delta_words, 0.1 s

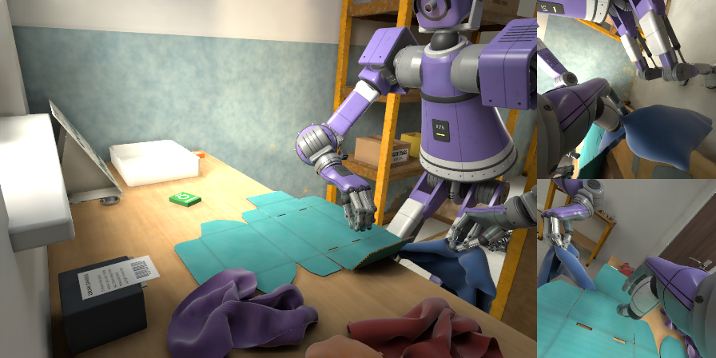R 209 339 687, 17 94 -30, 43 -34 -84, 28, tips 15 26 124, 21 68 125, 4 69 125, -12 69 121. L 451 402 681, -50 87 -1, 2 0 -100, 0, tips -2 -46 120, 20 -41 122, 10 -53 128, -13 -48 122. Base. Camera 1155, 1 33 94, 100 -2 0

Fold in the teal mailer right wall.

R right 5 near 7 tipaway 3 ccw 1 tipleft 2 open 6t500498500i500502500m500502500r500502500 L right 0t519475489i498511494m495516491r500501500 B500500500
